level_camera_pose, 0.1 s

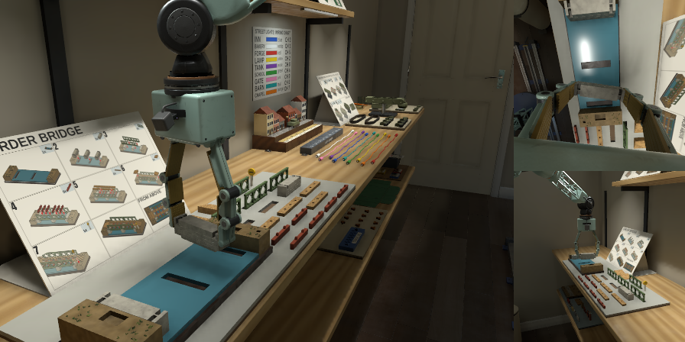R -103 312 703, 1 100 2, -77 0 63, 115. Camera 430, 0 29 96, 100 0 0
R474578426501600502423500563115

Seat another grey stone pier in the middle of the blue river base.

R470581415500600500414500550110
